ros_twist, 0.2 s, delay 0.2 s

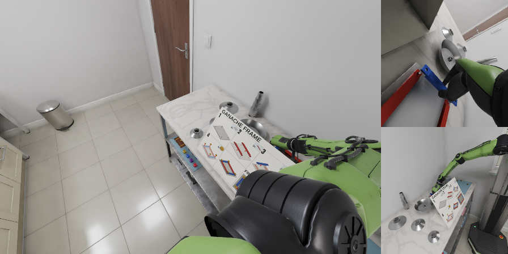R 188 -718 54, -4 -34 -94, 100 -3 -3, 6, tips 16 32 124, 15 62 126, 7 45 62, -10 43 56. Base. Head -38 48. Camera 112 -49 768, 53 -41 -74, -62 -79 0

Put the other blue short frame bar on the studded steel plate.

twist: {linear: {x: 0.004, y: 0.002, z: 0.001}, angular: {x: 0.00, y: 0.00, z: 0.00}}
gripper: {position: 0.000}
thumb: {thumb_x: 0.000, thumb_y: 0.000, thumb_z: 0.000}
index: {index_x: 0.000, index_y: 0.000, index_z: 0.000}
middle: {middle_x: 0.000, middle_y: 0.000, middle_z: 0.000}
ring: {ring_x: 0.000, ring_y: 0.000, ring_z: 0.000}
cmd_vel: {linear: {x: 0.000, y: 0.000}, angular: {z: 0.00}}
head: {pan: 0.00, tilt: 0.00}
